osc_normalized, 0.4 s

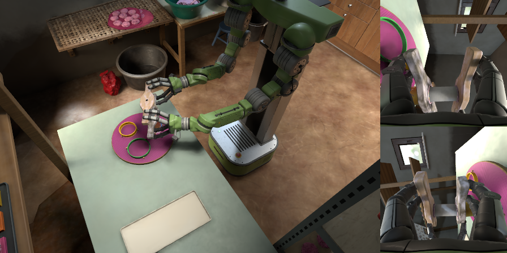R 648 -87 175, 98 -15 -12, -11 7 -99, 91, tips 19 -56 150, 18 52 149, -18 56 150, -18 -56 149. L 744 79 169, 86 -52 -6, 4 -4 100, 126, tips 19 72 147, 18 -78 145, -18 -71 147, -18 69 147. Base. Camera 921 764 1071, -30 -52 -80, -87 49 0

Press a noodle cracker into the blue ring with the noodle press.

[0.002, -0.002, -0.003, 0.000, 0.000, 0.000, -0.35, 0.000, 0.000, 0.000, 0.000, 0.000, 0.000, 0.006, 0.013, 0.006, 0.000, 0.000, 0.000, 0.000, 0.000, 0.000, 0.000, 0.000, 0.000, -0.35, 0.000, -0.104, 0.023, 0.000, 0.141, 0.033, 0.000, 0.149, 0.019, 0.000, -0.163, 0.026, 0.000, 0.000, 0.000]
